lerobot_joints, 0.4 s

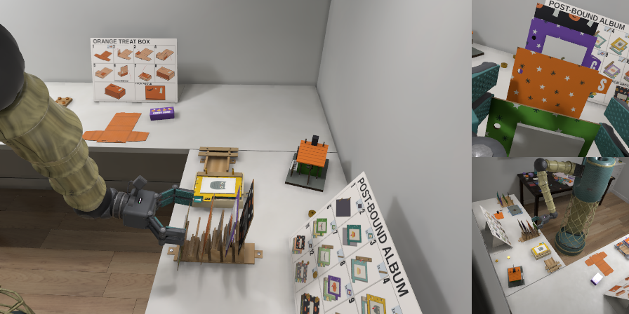R joints 111 33 18 116 20 93 156, 744 -436 1014, 73 -65 -21, -66 -75 0, 109. Torso joints 815. Base. Camera 526 -903 1603, 48 61 -63, 78 -62 -1
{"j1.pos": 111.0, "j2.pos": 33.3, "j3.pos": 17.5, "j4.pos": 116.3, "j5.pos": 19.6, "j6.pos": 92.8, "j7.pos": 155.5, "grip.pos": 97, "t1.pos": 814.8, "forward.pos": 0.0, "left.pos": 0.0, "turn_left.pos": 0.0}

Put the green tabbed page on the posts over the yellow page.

{"j1.pos": 112.9, "j2.pos": 33.8, "j3.pos": 17.4, "j4.pos": 117.3, "j5.pos": 19.9, "j6.pos": 92.4, "j7.pos": 154.5, "grip.pos": 89, "t1.pos": 815.0, "forward.pos": 0.0, "left.pos": 0.0, "turn_left.pos": 0.0}
